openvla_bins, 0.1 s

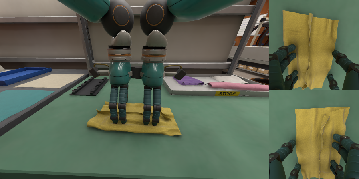R 46 61 305, -1 91 42, -7 42 -91, 90, tips 0 -54 146, 12 53 146, -12 53 146. L -38 58 310, 0 91 41, 7 -41 91, 90, tips 0 54 146, 12 -53 146, -12 -53 147. Base. Head 0 26. Camera 211, 0 -90 -44

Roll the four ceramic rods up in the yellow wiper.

128 128 128 128 128 128 183 128 128 128 128 128 128 128 128 128 128 128 128 128 128 128 182 128 128 128 128 128 128 128 128 128 128 128 128 128 128
